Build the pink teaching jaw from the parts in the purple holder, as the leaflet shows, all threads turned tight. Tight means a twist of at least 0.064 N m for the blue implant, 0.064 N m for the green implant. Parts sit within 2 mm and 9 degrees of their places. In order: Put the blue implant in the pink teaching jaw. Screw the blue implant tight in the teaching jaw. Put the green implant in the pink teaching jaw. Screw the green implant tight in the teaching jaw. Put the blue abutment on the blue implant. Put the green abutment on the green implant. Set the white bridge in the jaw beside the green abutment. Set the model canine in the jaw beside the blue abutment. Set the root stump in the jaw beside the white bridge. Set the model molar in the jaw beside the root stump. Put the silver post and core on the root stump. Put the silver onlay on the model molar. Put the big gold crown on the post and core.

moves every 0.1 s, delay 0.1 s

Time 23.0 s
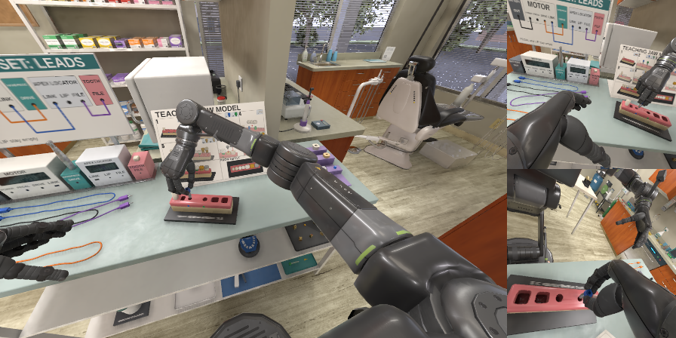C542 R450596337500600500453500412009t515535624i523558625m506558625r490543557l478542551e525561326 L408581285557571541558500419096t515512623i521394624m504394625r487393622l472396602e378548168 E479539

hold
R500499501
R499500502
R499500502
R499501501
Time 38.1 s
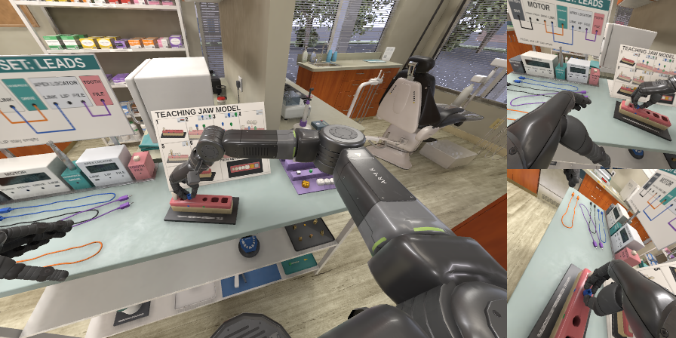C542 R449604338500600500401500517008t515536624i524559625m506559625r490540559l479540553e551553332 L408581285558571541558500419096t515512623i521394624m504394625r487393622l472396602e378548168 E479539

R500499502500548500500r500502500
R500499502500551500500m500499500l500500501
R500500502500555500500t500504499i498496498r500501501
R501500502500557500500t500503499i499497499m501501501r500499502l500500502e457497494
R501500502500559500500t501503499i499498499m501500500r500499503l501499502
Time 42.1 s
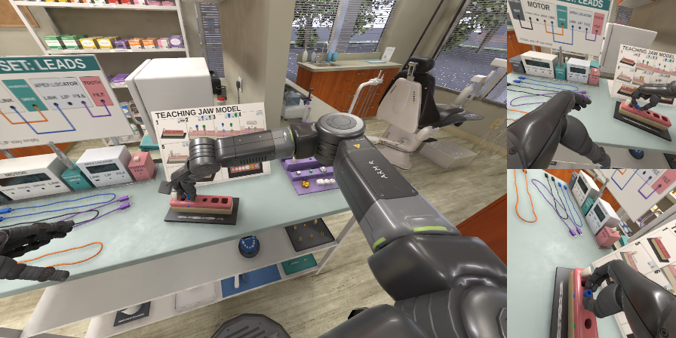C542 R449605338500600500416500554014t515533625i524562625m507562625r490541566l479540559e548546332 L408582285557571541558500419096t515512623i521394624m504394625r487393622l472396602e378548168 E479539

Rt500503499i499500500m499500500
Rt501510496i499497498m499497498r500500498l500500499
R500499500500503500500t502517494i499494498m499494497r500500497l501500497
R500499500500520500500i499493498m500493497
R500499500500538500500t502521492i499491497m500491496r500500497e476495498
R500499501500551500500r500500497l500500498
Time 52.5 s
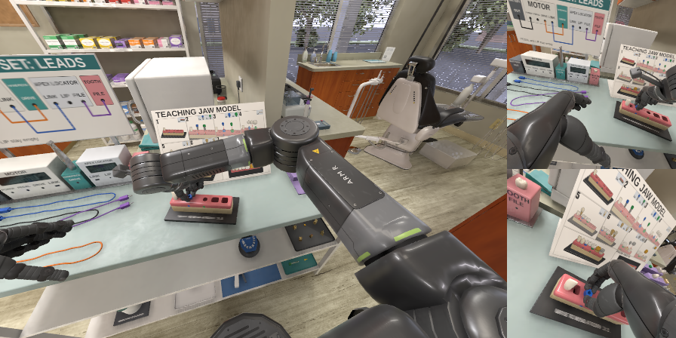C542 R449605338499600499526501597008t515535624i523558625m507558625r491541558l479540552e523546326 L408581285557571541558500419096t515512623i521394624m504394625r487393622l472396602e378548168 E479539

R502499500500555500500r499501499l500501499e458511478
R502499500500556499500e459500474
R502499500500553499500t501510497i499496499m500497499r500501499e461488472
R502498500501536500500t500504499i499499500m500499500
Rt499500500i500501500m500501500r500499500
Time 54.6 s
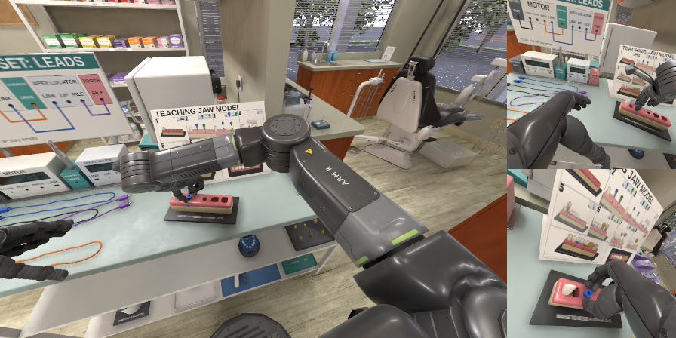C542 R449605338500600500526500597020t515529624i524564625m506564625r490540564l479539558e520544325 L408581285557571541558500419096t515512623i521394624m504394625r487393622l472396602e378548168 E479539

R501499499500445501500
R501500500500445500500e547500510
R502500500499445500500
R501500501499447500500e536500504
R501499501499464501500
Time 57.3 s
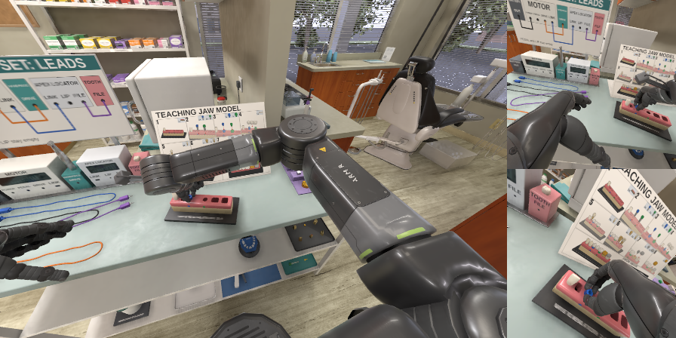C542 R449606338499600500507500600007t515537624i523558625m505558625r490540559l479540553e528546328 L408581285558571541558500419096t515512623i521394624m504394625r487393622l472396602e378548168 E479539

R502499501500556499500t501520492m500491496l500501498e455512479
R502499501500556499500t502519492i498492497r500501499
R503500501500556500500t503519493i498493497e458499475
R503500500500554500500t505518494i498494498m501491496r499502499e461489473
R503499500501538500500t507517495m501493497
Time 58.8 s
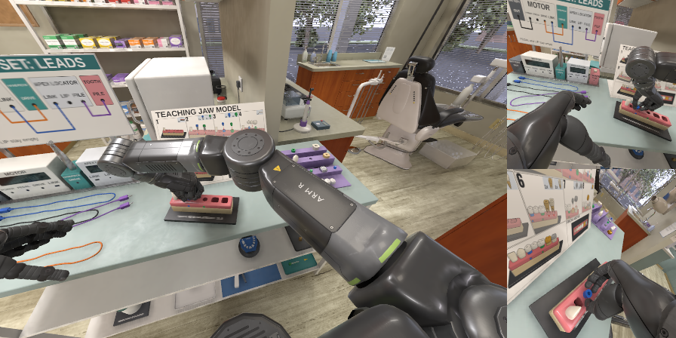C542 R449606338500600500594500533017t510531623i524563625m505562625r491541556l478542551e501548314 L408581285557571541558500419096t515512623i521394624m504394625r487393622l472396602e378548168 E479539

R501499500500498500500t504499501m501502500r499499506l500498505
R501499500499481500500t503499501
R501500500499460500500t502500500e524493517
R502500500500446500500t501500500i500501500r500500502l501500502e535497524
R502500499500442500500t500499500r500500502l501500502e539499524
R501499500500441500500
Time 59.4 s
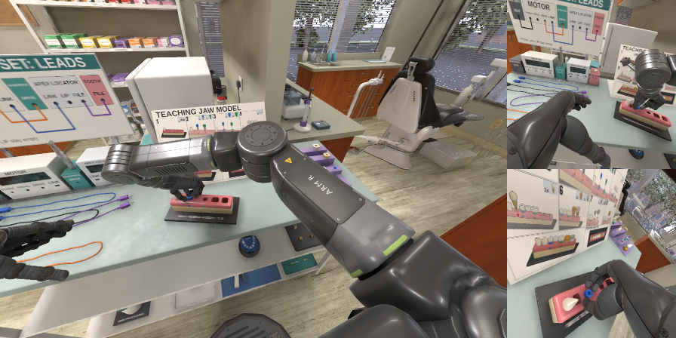C542 R449606338500600500572500569019t514530624i524563625m506564625r490540562l478539556e509546319 L408581285558571541558500419096t515512623i521394624m504394625r487393622l472396602e378548168 E479539

R501499499500444500500
R501499499500461500500
R501499499500482501500
hold
Rr500500501l500500501
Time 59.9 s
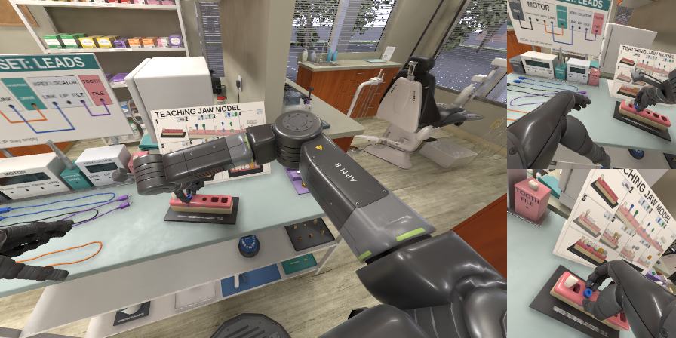C542 R449606338500600500506500600020t514529624i524564625m506564625r490540564l479539557e524544327 L408581285557571541558500419096t515512623i521394624m504394625r487393622l472396602e378548168 E479539

Rr500500502
Rt501500500l500500502
R501500500
R500500500t501504500i500497500m500496500
hold
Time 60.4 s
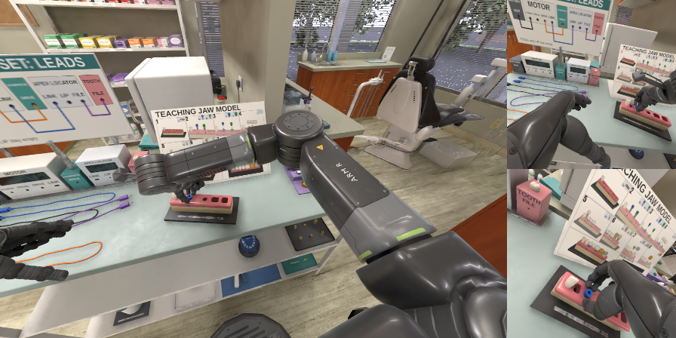C542 R449606338500600500507500600020t515529624i524564625m506564625r490540566l478539559e525544327 L408581285557571541558500419096t515512623i521394624m504394625r487393622l472396602e378548168 E479539

Ri500496500
Rt500504500i500496500m500496500
Rm500501500
Rt500504500i499496500
Rt500503499i499499500m500498499
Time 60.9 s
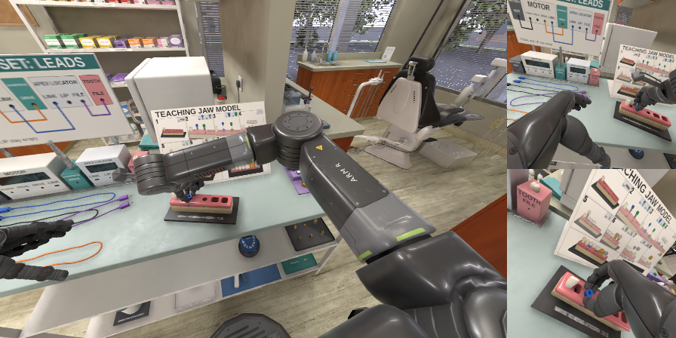C542 R449605338500600500507500600012t515534624i524559625m506561625r490540566l478539559e525544327 L408581285557571541558500419096t515512623i521394624m504394625r487393622l472396602e378548168 E479539

Rt501515495i498494498m500491497r500500498l501500498
Rt503524489i498489495m500486494r500500497
Rt502517493i499492496m500491496l501500497
R501499500500509500500t501517494i499492497m499491497r500500497
R500499500500529500500t500518493i498492497m499490496r500500497l500500498
R500499501500548500500t501519493i498491497l500500498
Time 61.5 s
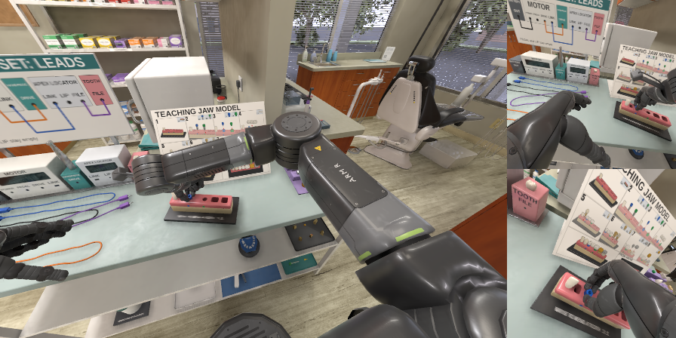C542 R449606338500600500515500599007t516536623i524557624m506558625r490540562l479539556e524544327 L408581285557571541558500419096t515512623i521394624m504394625r487393622l472396602e378548168 E479539

R501499500500556500500i498492497r500500497l500500498e456513479
R502499500500558500500t504518494i499494498l500501498
R502500499500557499500t507517494r500501497l500501498e459500472
R502499499500547500500t509518493m499488494l500501498e465493475
R502498498500527500500t510517494i498496499m499489496r500501498l500501498
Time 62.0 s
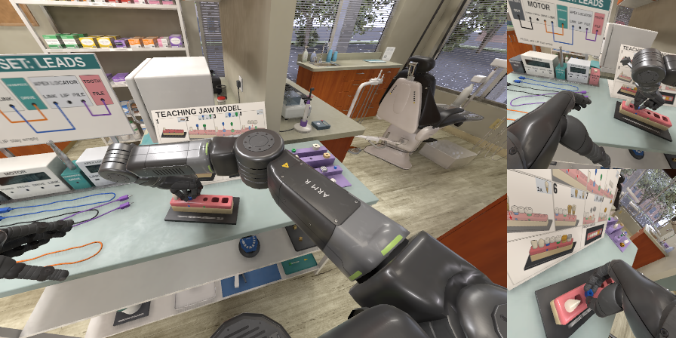C542 R449606338500600500588500548006t509537623i524554624m507560625r490541558l478540553e506549317 L408581285557571541558500419096t515512623i521394624m504394625r487393622l472396602e378548168 E479539

Rt506509497i499498499m499493497l500500499
R503499498t501501500i500501500m500498500r500499501l500500501
Rt499499500i500501500m500500499
Rt498499500i500502500m501501500
Rt499499500i500502500m500502500
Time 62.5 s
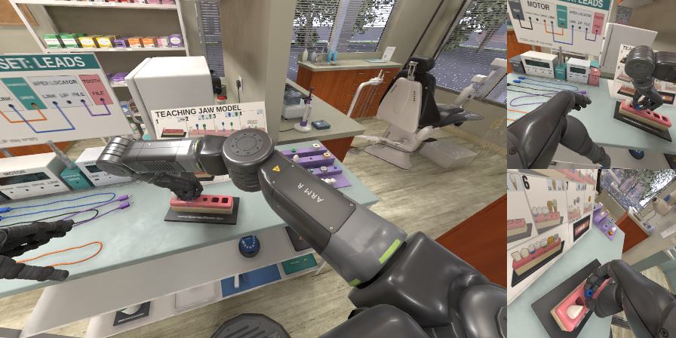C542 R449606338500600500594500534010t510534624i525556624m506561625r490540558l478541553e501548313 L408581285557571541558500419096t515512623i521394624m504394625r487393622l472396602e378548168 E479539

Rt499498499i500502499m500503500
Rt500497500i500502500
Ri499502500
R501499500t500499500
hold
R501499500500491500500i500500499
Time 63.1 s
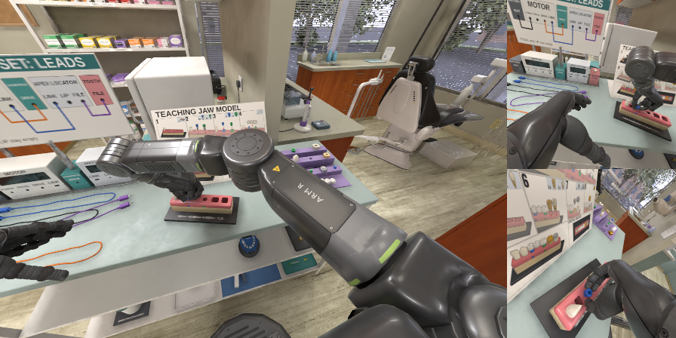C542 R449606338500600500594500535016t510531623i524560624m506564625r490540559l478541553e501548313 L408581285557571541558500419096t515512623i521394624m504394625r487393622l472396602e378548168 E479539

R501500500500471500500
R502500500500453500500e530494521
R502499500500444501500e540500526
R502499500500443501500
R501499500500442500500
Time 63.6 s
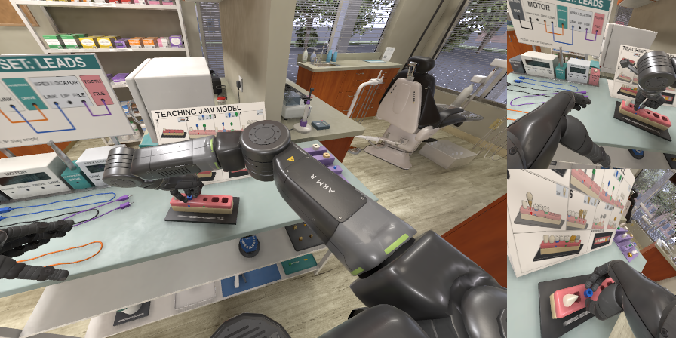C542 R449606338500600500564500577016t510532623i524561623m506564625r490540559l478541553e511546320 L408581285558571541558500419096t515512623i521394624m504394625r487393622l472396602e378548168 E479539

R501499499500452500500
R501499499500472500500t501499500i500500501r500500502l500500501
Rt503498500i500502501l500500502
Rt504498501i500503501r500501504l500500503
Ri500503501r500500504l501498504
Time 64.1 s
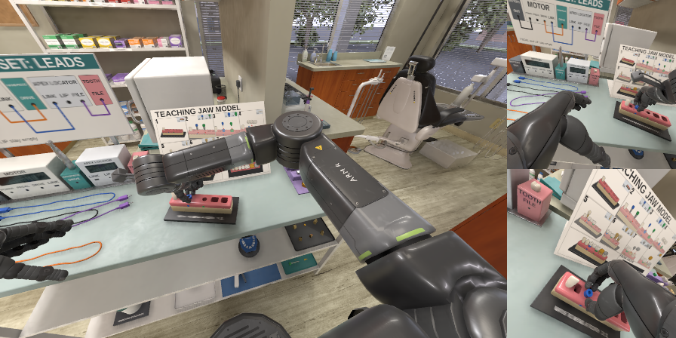C542 R449605338500600500506500600017t511531623i524561624m506564625r490540560l478541554e524544327 L408581285557571541558500419096t515512623i521394624m504394625r487393622l472396602e378548168 E479539

Rt503500501i500501501m500498500r500500505l501498505
Rt502504501i500497501m500496501
Rt501505500m500496500
Rt501500500i499495500m500495500
Rt501507498i499497499m500497499
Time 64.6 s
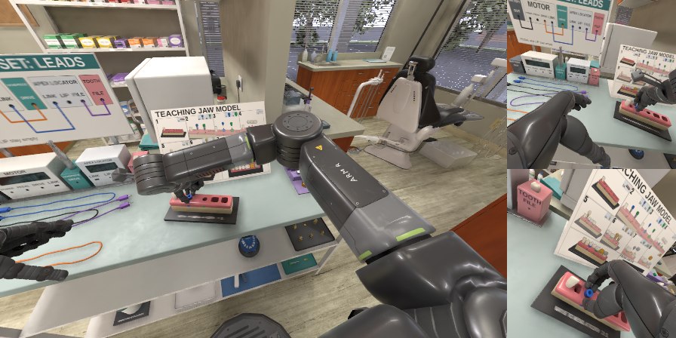C542 R449605338500600500507500600016t514530625i524561626m506561626r490540566l479539560e524544327 L408581285557571541558500419096t515512623i521394624m504394625r487393622l472396602e378548168 E479539

Rt501509497i499497498m500496498r500500499l500501499
Rt501510498i499497499m500496498r500500498l500501498
Ri500497499
R501499500500502500500t501509498i499496499m499495498r500500498l500500498
R501499500500519500500t501510497i499495498r500501498l500500498
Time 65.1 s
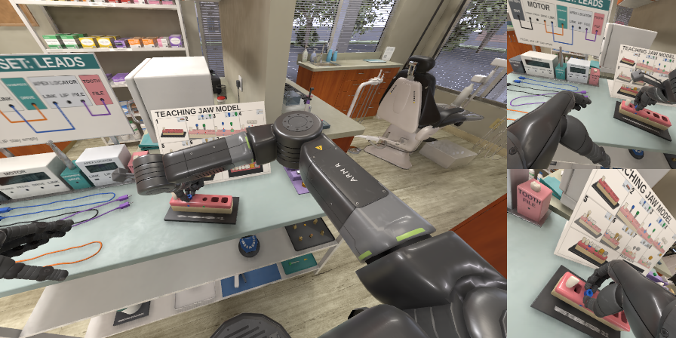C542 R449605338500600500507500600010t515535624i524559625m507560625r490540564l479540558e525544327 L408581285557571541558500419096t515512623i521394624m504394625r487393622l472396602e378548168 E479539

R501500501500540500500t501511496i499495498m499494497r500501498l500500498
R501500500500553500500t501512496i499494498m500493497r500501498l501501498
R501499500500557500500t502513496r500500497l501501498
R501499500500558500500t504513496m500493497r500500497l500501498e457505474
R502499499500555500500t506514495m499491496l500500498e460493473
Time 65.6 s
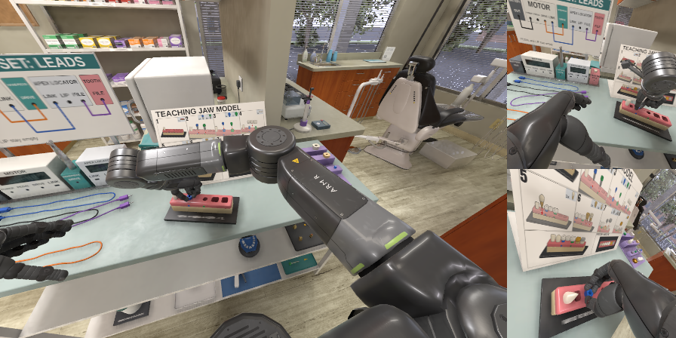C542 R449606338500600500570501571007t511536623i523556624m506560625r490541561l479541555e511549321 L408581285557571541558500419096t515512623i521394624m504394625r487393622l472396602e378548168 E479539

R502499499500538500500t508515495i499495499m499490496r499501498l500500498e471490479
R502498498500517500500t508513496i499496499m499491497l500500499
Rt503504499i499497499m501499499r500501500
Rt500498501i499498499m501503501r501499501l500500501
Rt500497500i499499499m501505501
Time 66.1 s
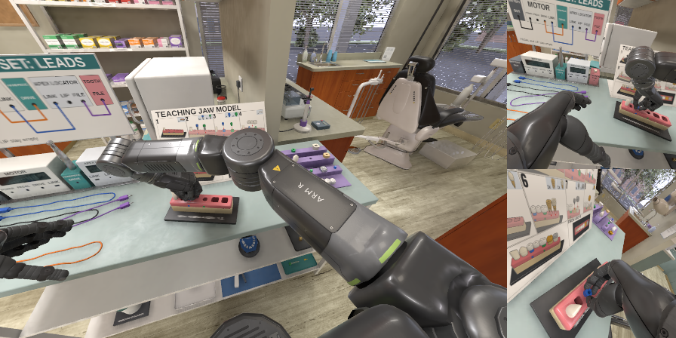C542 R449606338500600500594500535006t509537623i524558625m506557624r490542559l478541553e501547313 L408581285557571541558500419096t515512623i521394624m504394625r487393622l472396602e378548168 E479539

Rt500497500i500500499m500505501
Rt501497500i500501499m500504500
Rt501497500i500502499m500503500
hold
R501500500500498500500t500499500
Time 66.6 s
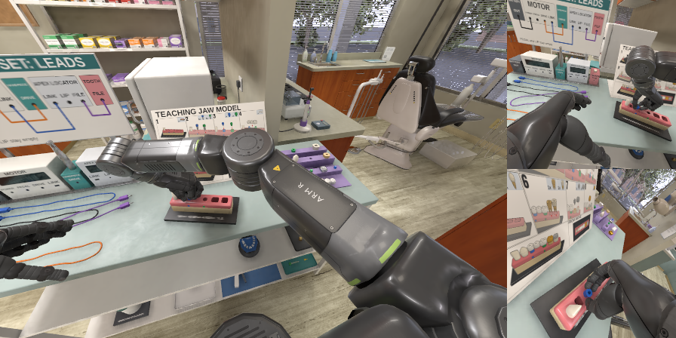C542 R449605338500600500594500535015t510532623i524560624m507564625r491541559l478541554e501547313 L408581285558571541558500419096t515512623i521394624m504394625r487393622l472396602e378548168 E479539

R501500500500481500500
R502500500500461500500e525495518
R502499500500447500500e536498524
R502499500500443500500e539501524
R501499500500443501500
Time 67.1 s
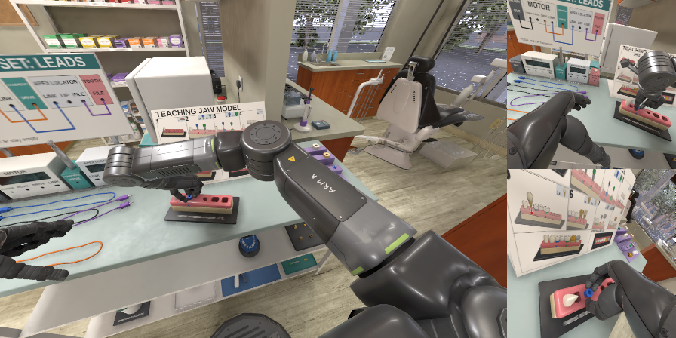C542 R449606338500600500564500577016t509532623i524561624m507564625r491541559l478541554e509546319 L408581285557571541558500419096t515512623i521394624m504394625r487393622l472396602e378548168 E479539

R501500499500446500500t502499501i500501501r500500502l500500502
R501499499500462500500t503499501i500502501r499500503
R501499499500483500500
Rt502499500r500500502l500500501
hold
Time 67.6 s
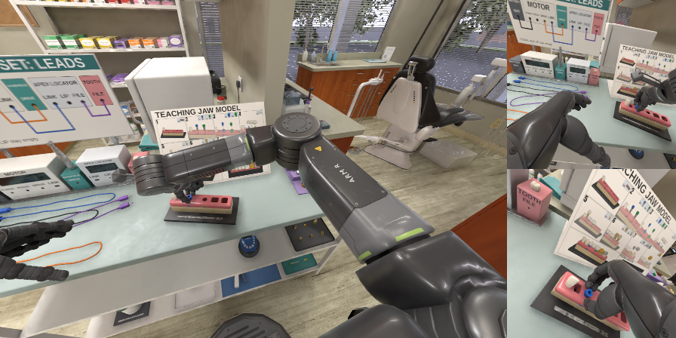C542 R449606338500600500506500600018t512531624i524563625m507564625r490541562l478541556e524545327 L408581285557571541558500419096t515512623i521394624m504394625r487393622l472396602e378548168 E479539

Rr500500501
Rt501499500r500500502l501499502
Rt502501501i500500501m500498500r500500503l501498503
Rt502504501i500497501m500495500
hold
Rt501500500i500494500m500495500l500500501
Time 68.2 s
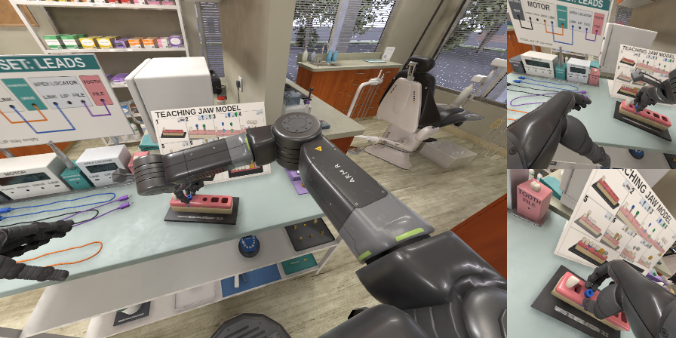C542 R449606338500600500507500600018t514530625i524563626m507562625r491540565l479539559e524545327 L408581285557571541558500419096t515512623i521394624m504394625r487393622l472396602e378548168 E479539

Rt501507498i499497499m500497499
Rt502510497i499497498m499496498r499500499l500501499
R501500500t501512497i499497499r499500498l500501498
Rt501509498i499496499m499496498r500500497
R501499500500502500500t501509498i499495499m500495498r500500497l500500498
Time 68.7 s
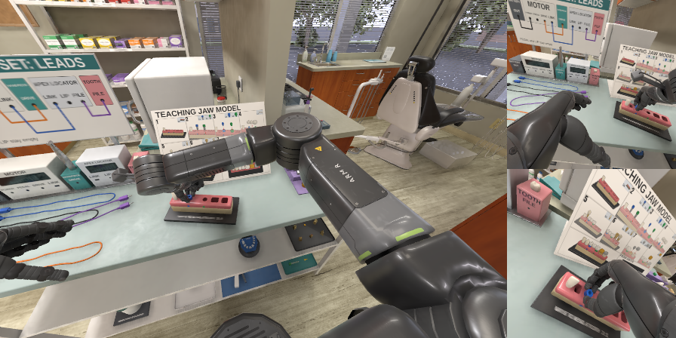C542 R449606338500600500507500600010t515535624i524559625m506560625r490541565l479539559e524545327 L408581285557571541558500419096t515512623i521394624m504394625r487393622l472396602e378548168 E479539

R501500501500519500500t501510497m500494498l500500498
R501500501500539500500t501511497i499494498r500501498l500500498
R501500500500553500500t501513496m500494498r500501498l501501498e458512481
R501499500500557500500t502514496i499494498m500492497r500500497l501501498
R502499500500558500500t504514496r500500497l501501498e457505475
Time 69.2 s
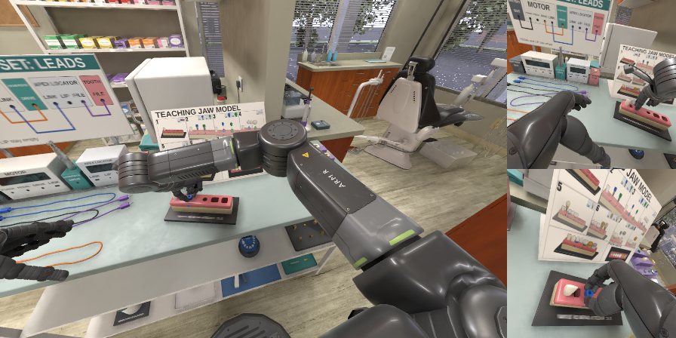C542 R448606338500600499547501588008t513536624i523557625m506560625r490541561l478540556e515548323 L408581285557571541558500419096t515512623i521394624m504394625r487393622l472396602e378548168 E479539

R502500499500555499500t506515495i499494498m499491496l500500498e461496472
R502499499500538500500t509516494m499490495r500501498l500500498
R502499498500517500500t511515495i499497499m499491497r500501498l500500498e486495489
Rt513514496m500490496l500501498
Rt512513496i498494498m500492497r500501498
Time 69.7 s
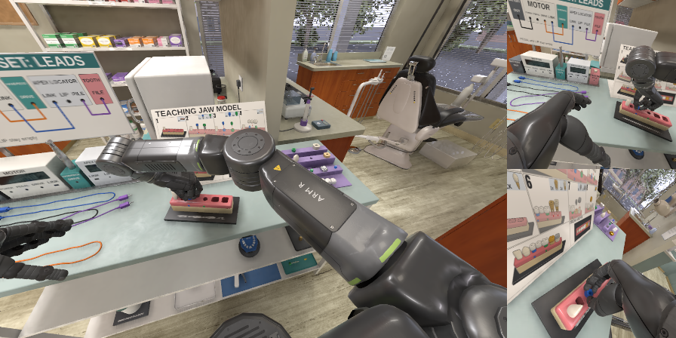C542 R449605338500600499594500535005t508538623i524557625m506559625r490542558l479541552e501547313 L408581285558571541558500419096t515512623i521394624m504394625r487393622l472396602e378548168 E479539

Rt511512496m500494497
Rt511512496m499495497
Rm499495498
Rt506507499i499496499m500497499
Rt500501500i500499500m501500500
Rt500499500i500501500m501501500
Rt500499500i500502500m500502500
Rt501498500i500503500m500503500
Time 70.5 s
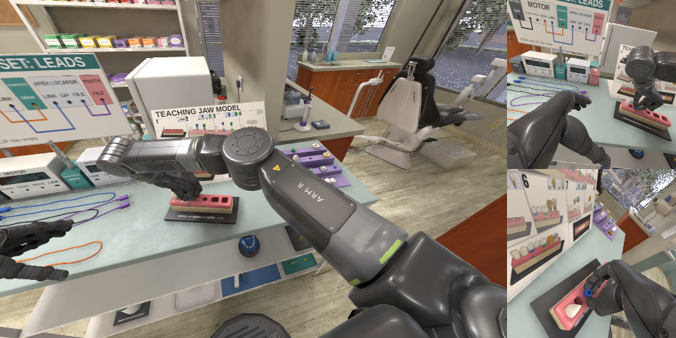C542 R449605338500600500594500535008t509536624i525559626m507558625r490543556l478542551e501547313 L408581285557571541558500419096t515512623i521394624m504394625r487393622l472396602e378548168 E479539

Rt501498500i500503500m500503500
Rt503495500i499505500m500506500r500498502l500499501
Rt504495500r500498506l501498505
Rm500503500l500499504
Rt503498501l500499503
